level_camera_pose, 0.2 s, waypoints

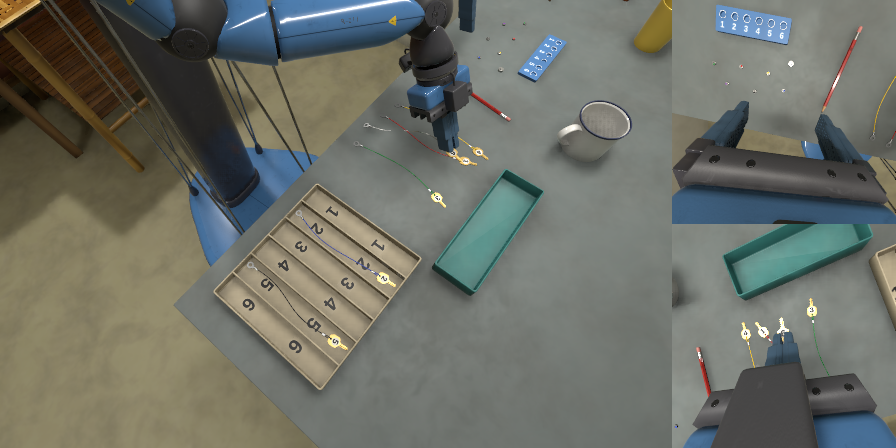R 184 551 404, 31 87 -38, -78 1 -62, 3. L 275 506 695, 24 97 -4, -62 12 -77, 94. Camera 625, -3 91 41, 100 3 0
R546638351531587462422501438003 L569626424524597496438512423094

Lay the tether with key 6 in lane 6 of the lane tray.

R544625352531587462422500438000
